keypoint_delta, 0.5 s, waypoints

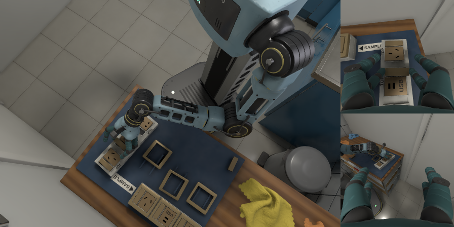R -241 579 606, -9 49 -87, -100 -5 7, 112, tips 19 -66 131, 19 66 131, -19 66 131, -19 -66 131. L -175 898 134, -46 74 -49, -72 0 69, 69, tips 19 43 131, 19 -43 131, -19 -34 133, -19 34 134. Base. Camera 987, 2 96 27, 100 -2 0

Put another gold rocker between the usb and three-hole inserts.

R500500500500500500500500500 L498506499501499493514498494t500500500i500500500m500509499r500490499 B500500500
